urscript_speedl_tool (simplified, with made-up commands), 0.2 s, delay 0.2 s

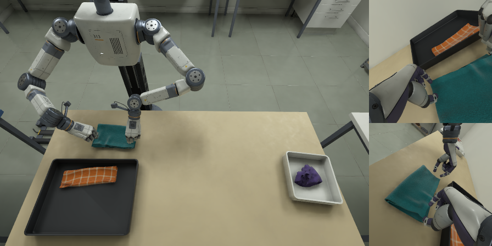R -492 911 489, -4 100 0, 100 4 -5, 19, tips 15 23 125, 15 71 126, 6 44 75, -10 40 66, -22 39 60. L -282 927 492, -17 98 0, 0 0 100, 17, tips 15 -24 124, 15 -69 125, 6 -43 74, -10 -40 66, -21 -39 60. Base. Camera 992, 1 84 54, 100 -2 0

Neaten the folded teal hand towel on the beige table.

right: speedl(in_tool([-0.012, 0.001, 0.017, -0.06, 0.11, -0.06]), a=5)
right: rq_move(204)
right: set_thumb([0.000, 0.000, 0.000])
right: set_index([0.000, 0.000, 0.000])
right: set_middle([0.000, 0.000, 0.000])
right: set_ring([0.000, 0.000, 0.000])
right: set_little([0.000, 0.000, 0.000])
left: speedl(in_tool([0.000, 0.000, 0.000, 0.00, 0.00, 0.00]), a=5)
left: rq_move(210)
left: set_thumb([0.000, 0.000, 0.000])
left: set_index([0.000, 0.000, 0.000])
left: set_middle([0.000, 0.000, 0.000])
left: set_ring([0.000, 0.000, 0.000])
left: set_little([0.000, 0.000, 0.000])
set_base([0.000, 0.000, 0.00])
